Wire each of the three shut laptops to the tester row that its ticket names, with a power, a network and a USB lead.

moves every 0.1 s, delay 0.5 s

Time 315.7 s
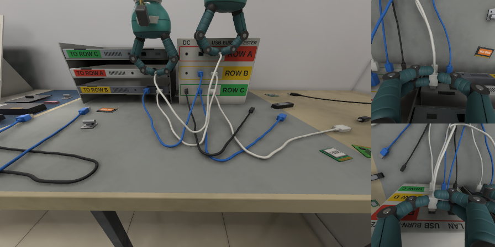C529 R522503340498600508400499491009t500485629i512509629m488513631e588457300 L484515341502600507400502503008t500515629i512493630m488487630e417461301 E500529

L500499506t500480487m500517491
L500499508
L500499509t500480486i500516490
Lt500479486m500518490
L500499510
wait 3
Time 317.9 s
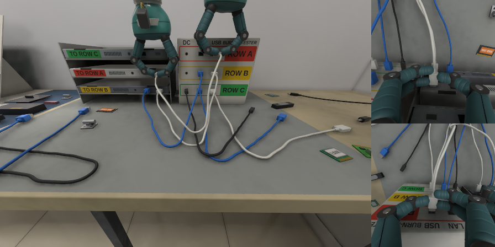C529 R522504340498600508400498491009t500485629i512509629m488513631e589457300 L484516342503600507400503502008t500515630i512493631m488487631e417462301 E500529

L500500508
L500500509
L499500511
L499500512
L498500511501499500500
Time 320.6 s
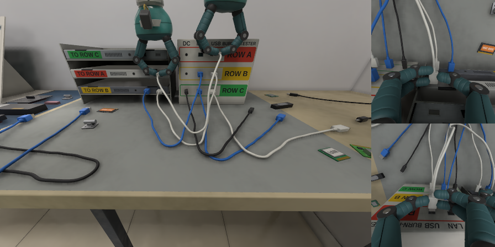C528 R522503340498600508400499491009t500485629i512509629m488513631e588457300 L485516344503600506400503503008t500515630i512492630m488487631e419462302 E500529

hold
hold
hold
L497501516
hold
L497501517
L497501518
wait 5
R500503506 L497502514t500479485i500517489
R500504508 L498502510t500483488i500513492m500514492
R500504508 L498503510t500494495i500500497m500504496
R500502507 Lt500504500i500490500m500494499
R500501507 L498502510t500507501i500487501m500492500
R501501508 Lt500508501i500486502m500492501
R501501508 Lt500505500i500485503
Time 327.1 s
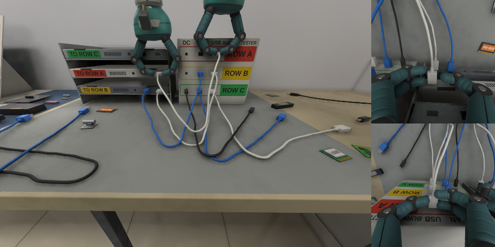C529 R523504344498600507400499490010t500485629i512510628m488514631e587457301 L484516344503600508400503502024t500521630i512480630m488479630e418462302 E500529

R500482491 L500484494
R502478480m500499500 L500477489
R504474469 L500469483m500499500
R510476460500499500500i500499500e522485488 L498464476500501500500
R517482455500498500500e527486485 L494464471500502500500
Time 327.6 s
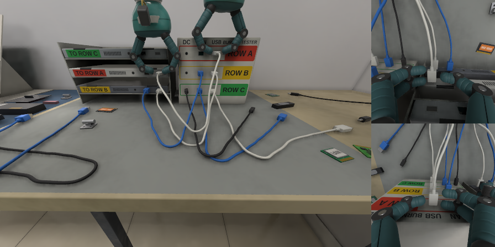C529 R523502344498600508400498490027t500478630i512524631m488521631e586456300 L484514344503600508400503502024t500521630i512480630m488480631e418461301 E500529

R521486453501498499500 L488469466500504500500
R523490454501497499500 L481476462500505501500e475484485
R519491463 L478478462501506501500
R514494473 L477480463501507501500
R507498486499499499500 L481486470500506501500
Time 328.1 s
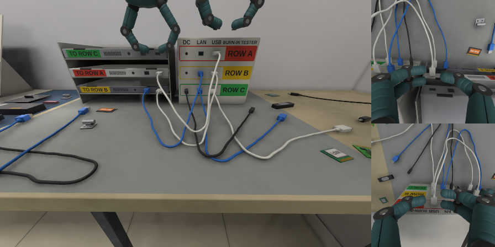C529 R525490332498600508401498490025t500479630i512521630m488520630e592450297 L483500336503600508400503502024t500521630i512480630m488480631e415455299 E500529

L488490480500504501500
L494495490
hold
hold
hold
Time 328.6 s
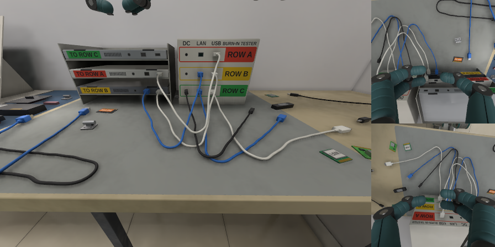C529 R535485311498599510401499486025t500479630i512520630m488520630e606446288 L473487317503599510401501512024t500521630i512480630m488479631e402447291 E500529

hold
hold
L501500500
hold
hold
L500500501
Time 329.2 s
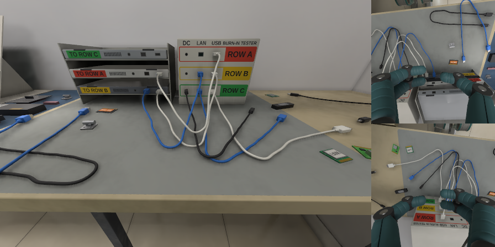C529 R535485310499600510401500486024t500479630i512520630m488520630e607446287 L470484311502599510401500516024t500521630i512480630m488479631e398445288 E500529

hold
B500500499
B501499493
B502497481
B503495467
B504494454
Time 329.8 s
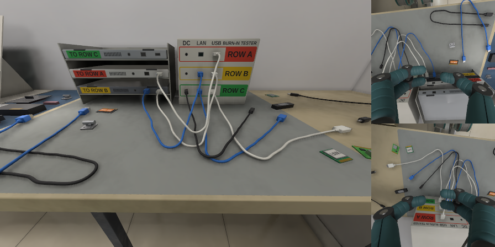C529 R535485310499600510401500486024t500479630i512520630m488520630e607446288 L470484311502599510401500516024t500521630i512480630m488479631e399445289 E500529

B505493444
B506491435
B507490429
R501500500 B507490425
B507490423
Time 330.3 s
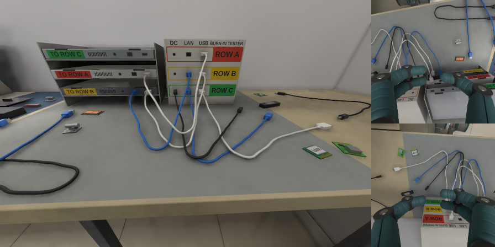C529 R535485310499600510401500486024t500479630i512520630m488520630e605446289 L470484312502599510401500516024t500521630i512480630m488479631e397445287 E500529

B507490425
B506490431
B506491436
B505492445
B504494457
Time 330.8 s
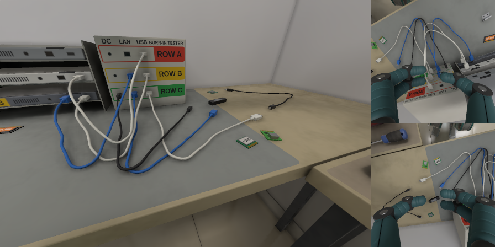C529 R535485310499600510401500486024t500479630i512520630m488520630e603446290 L470484312502599510401500516024t500521630i512480630m488479631e396445285 E500529

B503496469
B502498482
hold
hold
hold
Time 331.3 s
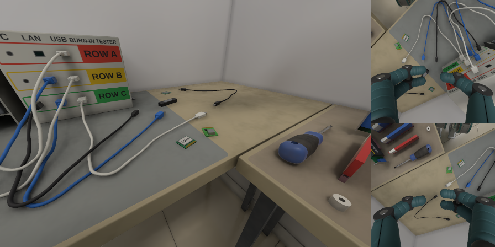C529 R535485310498600510401500486024t500479630i512520630m488520630e605446289 L470484312502599510401500516024t500521630i512480630m488479631e397445287 E500529

hold
hold
R512507504500489500500 L509506507500487500500
R524514508499478500500t500503498i500497499m500497499 L517512513500475500500t500497498i500502499m500502499
R532519510499473500500t500500499i500500501m500499500 L522515516499470500500t500500499i500501500m500501500
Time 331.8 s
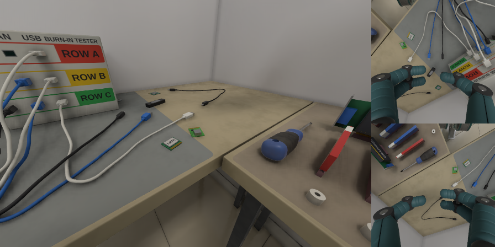C529 R535485310499600510401500486024t500479630i512520630m488520630e607446287 L470484311502599510401500516024t500521630i512480630m488479631e399445289 E500529

R531518510499472500500t500505498i500496499m500496499 L521515516499469500500t500496498i500503499m500504499
R529517509499472500500t500500501i500500501m500500501 L519515515500469500500t500493497i500506498m500506498
R529517509499473500500 L519514515501470500500t500501501i500500501m500500501
R530518510499473500500 L520515515500469500500t500503502m500498501e526501511
R528516510500475500500i500501500m500501500e514505485 L521515516500469500500e525500509
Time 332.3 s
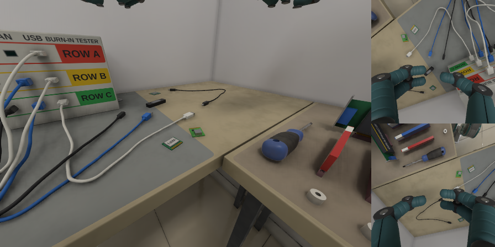C529 R542488312497600508406500466022t500480629i512519630m488519630e611449285 L475487315500599510400501492022t500520629i512480630m488480630e403446291 E500529

R517510506500484499500e509502490 L520514516500470500500
Re502498497 L520514515500470499500
R499501500500499500500 L519515515500469499500
L519515516501469500500
L520515516501470500500
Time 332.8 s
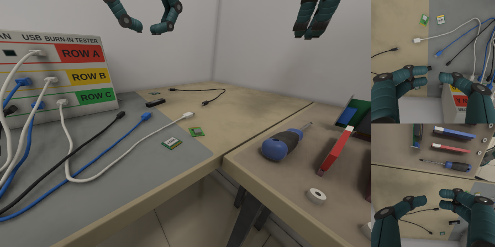C529 R558498317493600504434499425021t500480629i512519631m488518631e622455276 L486495323494600507421500439020t500519629i512482631m488482630e416447298 E500529

L520514515501470499500
L520514515500469499500
L519515516500469499500
L520515516501470500500
L520515516501470500500
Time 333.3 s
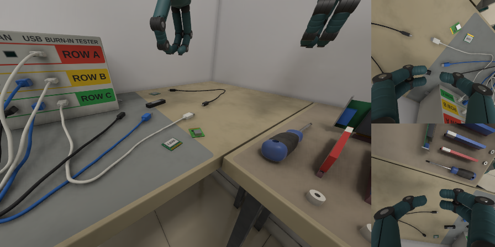C529 R560500318493600504442499419022t500480630i512519631m488519631e624456273 L496503332491600503466500406022t500520630i512481631m488481631e430450303 E500529

L520514515501470499500
L519515515501471499500e530507499
L521521517501475500500
L522527518501480500500
L519527515501487500500
